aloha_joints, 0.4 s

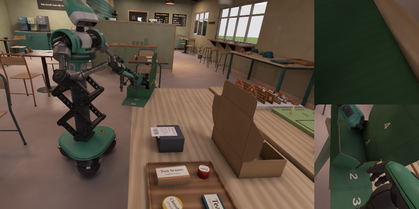R joints 31 43 -11 102 71 -81 -39, 512 -244 913, 8 0 -100, 52 86 4, 84, tips 19 0 126, 21 106 124, 4 93 126, -13 86 124, -27 72 111. L joints 40 35 -64 104 -20 -54 0, 578 102 841, 76 49 -43, -54 84 3, 0, tips 12 -35 124, 17 -47 124, 4 -48 124, -10 -43 56, -22 -42 51. Torso joints 254. Base. Camera 934 -1396 1315, -16 91 -39, 98 20 5
[0.701, 0.611, -1.125, 1.817, -0.346, -0.950, 0.006, 0.00, 0.012, -0.035, 0.124, 0.017, -0.047, 0.124, 0.004, -0.048, 0.124, -0.010, -0.043, 0.056, -0.022, -0.042, 0.051, 0.535, 0.748, -0.198, 1.784, 1.244, -1.419, -0.675, 0.87, 0.019, 0.000, 0.126, 0.021, 0.106, 0.124, 0.004, 0.093, 0.126, -0.013, 0.086, 0.124, -0.027, 0.072, 0.111, 0.254, 0.000, 0.000, 0.000]

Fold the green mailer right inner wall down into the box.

[0.670, 0.594, -1.135, 1.786, -0.475, -0.938, 0.066, 0.00, 0.018, -0.062, 0.113, 0.020, -0.035, 0.119, 0.005, -0.041, 0.119, -0.010, -0.043, 0.055, -0.021, -0.042, 0.051, 0.540, 0.747, -0.201, 1.778, 1.244, -1.420, -0.676, 1.00, 0.015, -0.012, 0.123, 0.022, 0.106, 0.124, 0.004, 0.106, 0.126, -0.013, 0.107, 0.121, -0.028, 0.105, 0.102, 0.253, 0.000, 0.000, 0.000]
